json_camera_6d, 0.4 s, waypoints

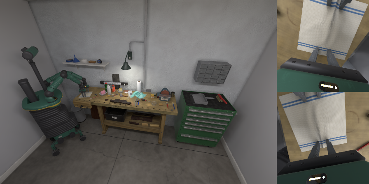R -983 78 2046, 0 85 53, 100 -3 5, 27. L -991 -7 2182, 0 85 53, -100 3 -5, 34. Base. Camera 1163, 0 -85 -53
{"right": {"position": [-0.983, 0.078, 2.046], "rotation": [-0.058, -0.529, 0.847, 0.998, -0.032, 0.049], "gripper": 0.027}, "left": {"position": [-0.991, -0.007, 2.182], "rotation": [0.060, 0.532, -0.844, -0.998, 0.033, -0.051], "gripper": 0.034}, "base": [0.000, 0.000, 0.000]}

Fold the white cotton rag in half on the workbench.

{"right": {"position": [-0.983, 0.082, 2.049], "rotation": [-0.043, -0.527, 0.849, 0.999, -0.020, 0.038], "gripper": 0.025}, "left": {"position": [-0.992, -0.003, 2.185], "rotation": [0.057, 0.526, -0.848, -0.998, 0.033, -0.047], "gripper": 0.024}, "base": [0.000, 0.000, 0.000]}
